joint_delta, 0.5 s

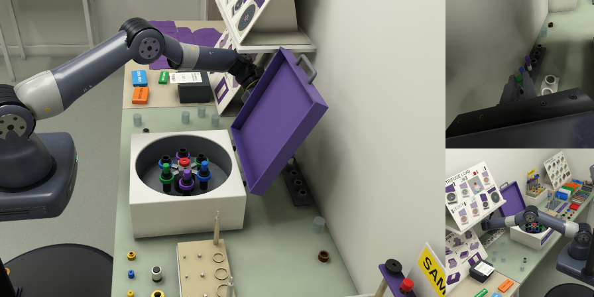R joints -24 76 30 -63 76 -79, 764 101 126, 44 -75 -49, -86 -51 1, 15. Torso joints 494. Base. Camera 400 -862 792, 16 78 -61, 99 -16 6

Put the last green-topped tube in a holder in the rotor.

R431322839486485677495 B500500500
